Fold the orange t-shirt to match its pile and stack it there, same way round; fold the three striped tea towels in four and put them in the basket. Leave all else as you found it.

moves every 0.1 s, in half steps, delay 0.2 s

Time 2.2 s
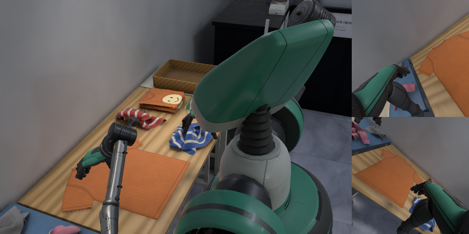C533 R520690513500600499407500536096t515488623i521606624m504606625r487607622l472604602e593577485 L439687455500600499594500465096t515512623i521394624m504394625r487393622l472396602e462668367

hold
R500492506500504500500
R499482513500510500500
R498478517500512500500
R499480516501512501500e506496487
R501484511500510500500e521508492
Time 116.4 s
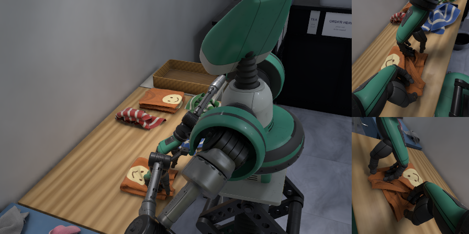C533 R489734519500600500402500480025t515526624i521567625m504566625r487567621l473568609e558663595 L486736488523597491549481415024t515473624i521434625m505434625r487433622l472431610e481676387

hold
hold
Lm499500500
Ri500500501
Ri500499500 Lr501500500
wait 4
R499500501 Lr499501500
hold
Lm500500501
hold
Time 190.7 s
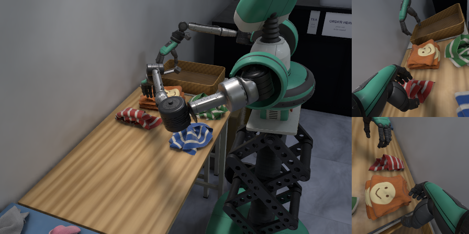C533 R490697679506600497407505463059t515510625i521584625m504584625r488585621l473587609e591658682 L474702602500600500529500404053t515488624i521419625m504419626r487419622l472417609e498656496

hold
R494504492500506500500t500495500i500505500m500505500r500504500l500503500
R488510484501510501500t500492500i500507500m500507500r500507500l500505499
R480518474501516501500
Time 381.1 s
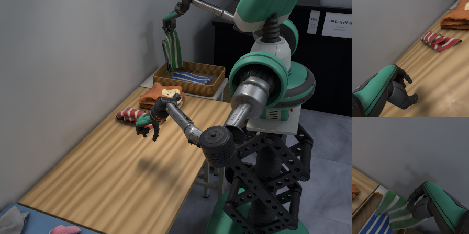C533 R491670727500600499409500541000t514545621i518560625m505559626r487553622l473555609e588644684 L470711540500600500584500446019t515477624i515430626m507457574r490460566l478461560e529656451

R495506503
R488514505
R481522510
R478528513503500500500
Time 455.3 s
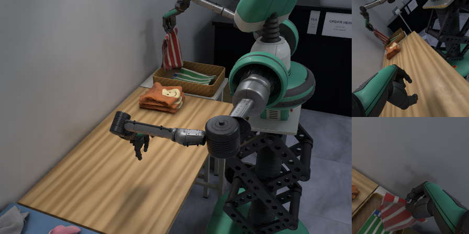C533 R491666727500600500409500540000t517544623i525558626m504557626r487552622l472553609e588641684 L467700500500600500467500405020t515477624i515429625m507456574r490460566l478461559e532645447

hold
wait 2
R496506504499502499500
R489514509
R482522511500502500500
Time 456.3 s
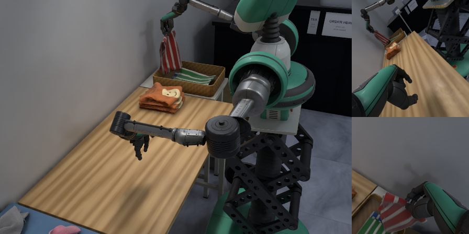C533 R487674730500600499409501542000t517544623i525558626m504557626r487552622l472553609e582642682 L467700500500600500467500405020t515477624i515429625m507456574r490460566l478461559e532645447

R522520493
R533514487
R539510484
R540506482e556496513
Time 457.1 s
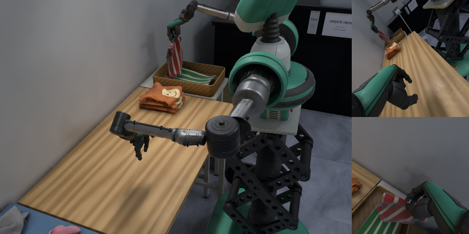C533 R499680725500600500409500542000t517544623i525558626m504557626r487552622l472553609e600644686 L467700500500600500467500405020t515477624i515429625m507456574r490460566l478461559e532645447

R539514484
R537518482
R536518484
R535520485
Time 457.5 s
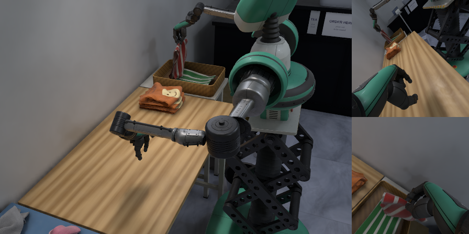C533 R508683722500600500409500542000t517544623i525558626m504557626r487552622l472553609e610643687 L467700500500600500467500405020t515477624i515429625m507456574r490460566l478461559e532645447

R533524484
R533526484
R532524486
R530526487
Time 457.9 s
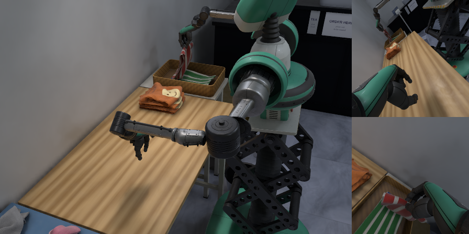C533 R516688718500600500409500542000t517544623i525558626m504557626r487552622l472553609e619641686 L467700500500600500467500405020t515477624i515429625m507456574r490460566l478461559e532645447

R530526487
R532526486
R532526486
R529530486
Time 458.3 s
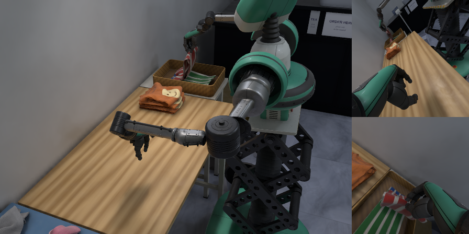C533 R522693715500600500409500542000t517544623i525558626m504557626r487552622l472553609e626639685 L467700500500600500467500405020t515477624i515429625m507456574r490460566l478461559e532645447

R526532489
R523534489
R522536490
R522536490
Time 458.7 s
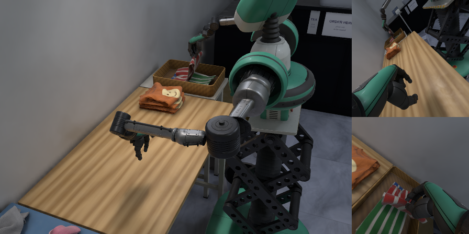C533 R528702712500600500409500542000t517544623i525558626m504557626r487552622l472553609e631636683 L467700500500600500467500405020t515477624i515429625m507456574r490460566l478461559e532645447

R522536490
R522536490
R522536490
R521536492
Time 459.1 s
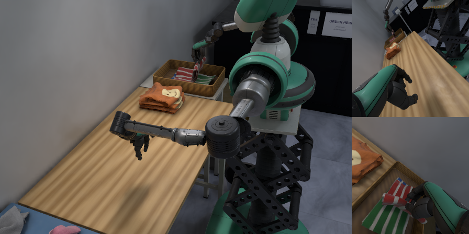C533 R532708711500600499409500542000t517544623i525558626m504557626r487552622l472553609e633635682 L467700500500600500467500405020t515477624i515429625m507456574r490460566l478461559e532645447

R519538490
R519538490
R518538492
R517534493
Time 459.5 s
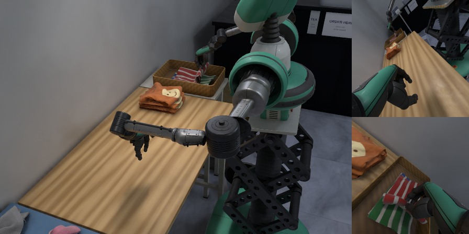C533 R537717709500600499409500542000t517544623i525558626m504557626r487552622l472553609e635634682 L467700500500600500467500405020t515477624i515429625m507456574r490460566l478461559e532645447

R514530494
R510522495
R507516495
hold
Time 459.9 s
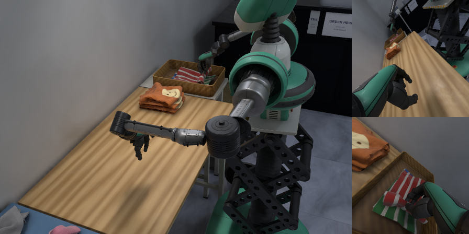C533 R540723707500600499409500542000t517544623i525558626m504558626r487552622l472553609e635634682 L467700500500600500467500405020t515477624i515429625m507456574r490460566l478461559e532645447

hold
hold
R506504500
R510510498
R515514495
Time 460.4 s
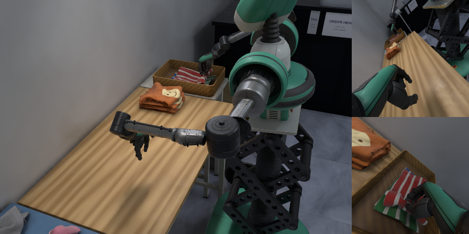C533 R540724707500600499409500542000t517544623i525558626m504558626r487552622l472553609e635634682 L467700500500600500467500405020t515477624i515429625m507456574r490460566l478461559e532645447

R517514493
R515514492
R514516494
R510514495
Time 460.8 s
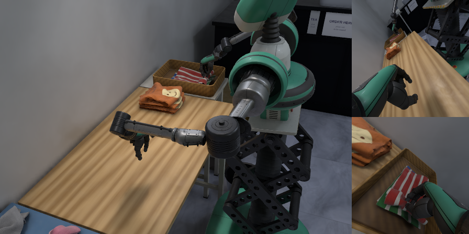C533 R543727706500600499409500542000t517544623i525557626m504558626r487552622l472553609e636634681 L467700500500600500467500405020t515477624i515429625m507456574r490460566l478461559e532645447

R505510497
R503504497
hold
hold
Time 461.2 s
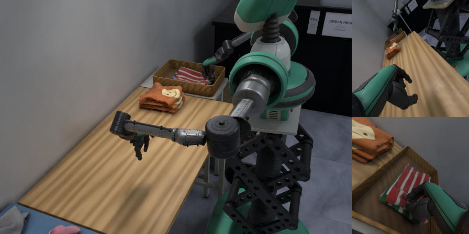C533 R545730705500600499409500542000t517544623i525558626m504558626r487552622l472553609e636634681 L467700500500600500467500405020t515477624i515429625m507456574r490460566l478461559e532645447

R500500500
hold
Ri495481492
Rt501521489i496486494m500492496r500502500l500503500
R500502500t500504498i497495498m500499498r500506500l500506500
Rt500491502i500502500m500503500r500508500l500506500
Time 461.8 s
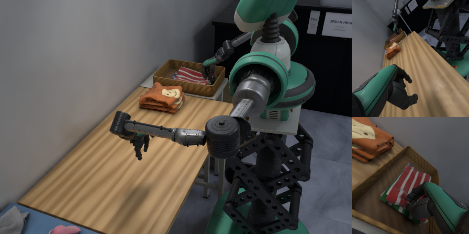C533 R545730705500600499409500542000t515544623i521558626m504557625r487552622l472553609e636634681 L467700500500600500467500405020t515477624i515429625m507456574r490460566l478461559e532645447

Rt499489502i500503500m500504500r500508500l500506500
Rt499488502l500505500
Rt500493501i500502500l500504500
Rt500498500
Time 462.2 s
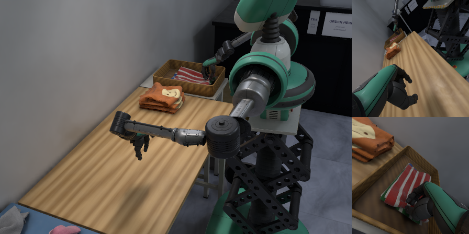C533 R545730705500600499409500542013t515532625i521561626m504561625r487561622l472562609e636634681 L467700500500600500467500405020t515477624i515429625m507456574r490460566l478461559e532645447

Rt500499500i500502500m500501500r500502500l500503500
Rt500499500i500503500m500502500r500503500l500503500
Rt500498500
hold
Rt500498500i500501500m500502500r500502500l500502500
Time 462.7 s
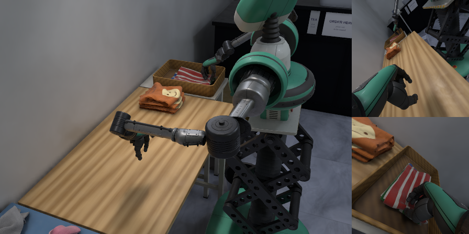C533 R545730705500600499409500542017t515531625i521563625m504563625r487563622l472565609e636634681 L467700500500600500467500405020t515477624i515429625m507456574r490460566l478461559e532645447

Rt500497500i500503500m500504500r500503500l500503500
Rm500503500
hold
Rt500498500i500502500m500501500r500502500l500502500
Rt500497500i500503500m500503500r500503500l500504500
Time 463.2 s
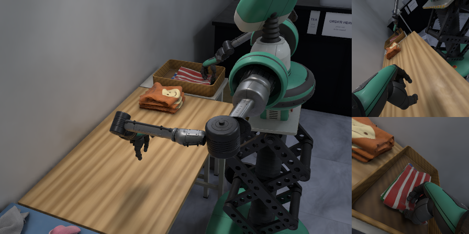C533 R545730705500600499409500542024t515527625i521567625m504567625r487567622l472569609e636634681 L467700500500600500467500405020t515477624i515429625m507456574r490460566l478461559e532645447

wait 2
Rm500501500
hold
Rt501498500i500502500m500502500r500502500l500501500
R500496500
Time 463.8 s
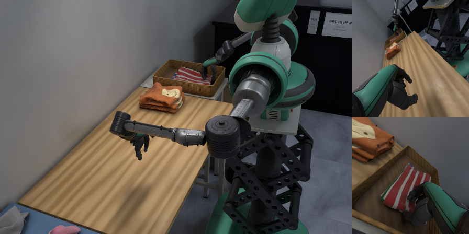C533 R545730705500600499409500542030t514524625i521570625m504570625r487570622l472572609e636634681 L467700500500600500467500405020t515477624i515429625m507456574r490460566l478461559e532645447

R500492500
R500486500t500499500
R500480500
R500472500
R500464500
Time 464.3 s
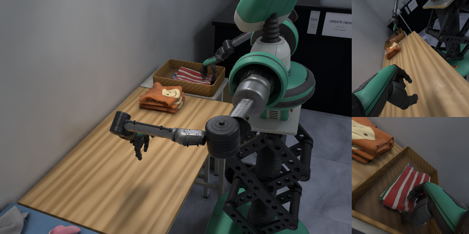C533 R545728705500600499409500542034t515523625i521571625m504571625r487572622l472573609e637633681 L467700500500600500467500405020t515477624i515429625m507456574r490460566l478461559e532645447

R499458499
R497454500
R496452502e519492490
R496452502e516490491
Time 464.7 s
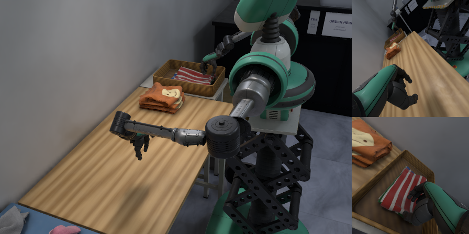C533 R545720705500600500409500542034t515522625i521571625m504571625r487572622l472573609e639629679 L467700500500600500467500405020t515477624i515429625m507456574r490460566l478461559e532645447

R496454502e512488492
R497464500e511492494
R496470502
R497482500
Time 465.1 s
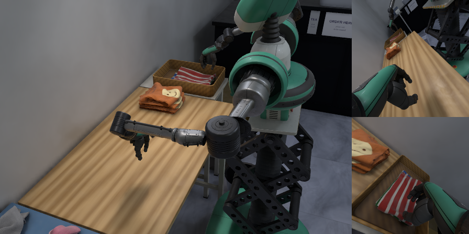C533 R544710706500600500409500542034t515522625i521571625m504571625r487572622l472573609e642627678 L467700500500600500467500405020t515477624i515429625m507456574r490460566l478461559e532645447

hold
hold
hold
R499492499t500495500i500505500m500505500r500505500l501506500 L501496499t500506500i500494500
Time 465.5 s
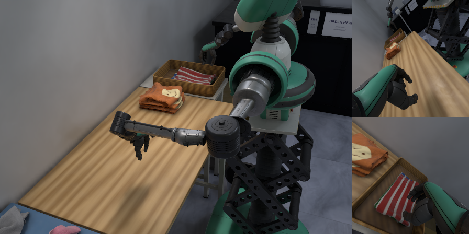C533 R544707706500600499409500542034t515522625i521571625m504571625r487572622l472573609e642627678 L467700500500600500467500405020t515477624i515429625m507456574r490460566l478461559e532645447

R498486496t500489500i500510500m500510500r500510500l501511500 L504492498t500512500i500488500
R500478492t500484500i500515500m500515500r500513500l500516500 L508488497t500516500i500484500
R501472490t500482500i500517500m500517500r500516500l500513499 L510484495t500518500i500483500
R499468489t500486500i500514500m500514500r500514500l500509498 L510482495t500513500i500487500
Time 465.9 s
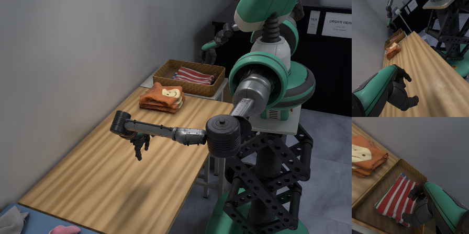C533 R543705705500600499409500542052t515513625i521581626m504581626r487581622l473584610e643626677 L468699500500600500467500405035t515487624i515418625m507456574r490460566l478461559e532643446

R498468487l500506498 L511482497i500493500
R498470487l500504498 L510484495
R499468489 L510484495
R499468489 L511484497
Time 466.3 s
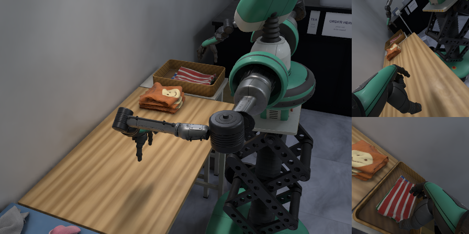C533 R543698702500600500409500542080t515499625i521594626m504594626r487594622l472593608e645625676 L470695499500600500468500405054t515500624i515406626m507456574r490460566l478461559e534638445

R498468487 L510484495
R498470487 L510484495
R498470490 L510482495
R498470490 L511482497
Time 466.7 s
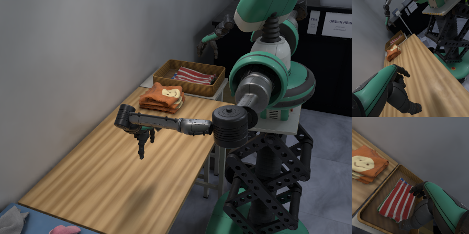C533 R543690699500600500409500542080t515499625i521594626m504594626r487594622l473592608e646623674 L473691498500600500467500405054t515500624i515406626m507456574r490460566l478461559e536633444

R499470489 L510484498
R499472489 L508486497e508494497
R498476490 L508486497e508496497
R498480493 L505488497e503492500
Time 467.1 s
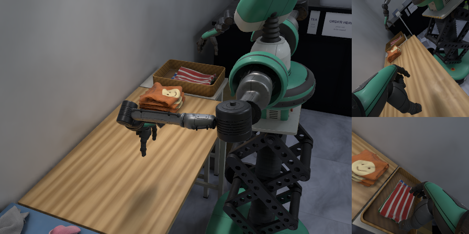C533 R543685697500600500409500542080t515499625i521594626m504594626r487594622l473592608e647623673 L474689497500600500467500405054t515500624i515406626m507456574r490460566l478461559e538629444

R500488494 L504494498
R500494497 L501498499
hold
L500498500
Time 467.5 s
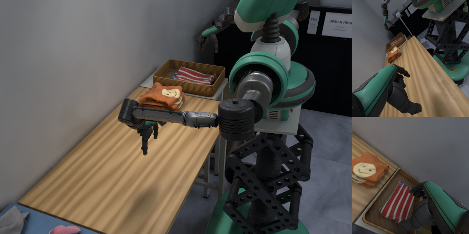C533 R542682696500600500409500542080t515499625i521594626m504594626r487594622l473592608e648622673 L475687497500600500467500405054t515500624i515406626m507456574r490460566l478461559e539628444

hold
hold
hold
hold
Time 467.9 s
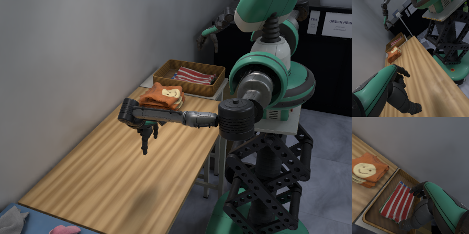C533 R542682696500600500409500542080t515499625i521594626m504594626r487594622l473592608e648622673 L475687497500600500467500405054t515500624i515406626m507456574r490460566l478461559e539628444

hold
hold
hold
hold
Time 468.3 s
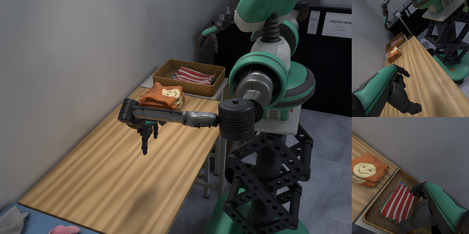C533 R542682696500600500409500542080t515499625i521594626m504594626r487594622l473592608e648622673 L475687497500600500467500405054t515500624i515406626m507456574r490460566l478461559e539628444

done
